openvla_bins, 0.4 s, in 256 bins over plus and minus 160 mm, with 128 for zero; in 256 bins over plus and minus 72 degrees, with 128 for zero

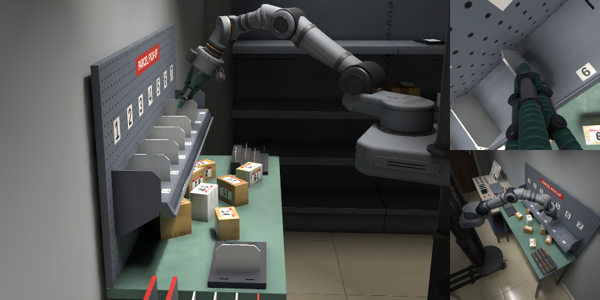R -148 -156 2020, -52 80 28, 7 -28 96, 7. Camera 706, -1 -96 -29

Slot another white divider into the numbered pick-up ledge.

127 130 129 128 128 128 0
